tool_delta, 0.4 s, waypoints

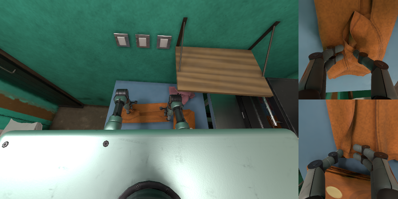R 147 840 234, -10 97 -22, 0 22 97, 22, tips 0 -20 145, 12 19 147, -12 19 146. L -167 831 293, 5 99 -12, 0 -12 -99, 21, tips 0 20 145, 12 -19 147, -12 -19 147. Base. Head 0 65. Camera 865, 0 91 43, 100 0 0

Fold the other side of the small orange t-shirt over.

R500522494463505495500t500501500i500500500m500500500 L502451494528502502499t500500501i500500500m500500500 B500500500
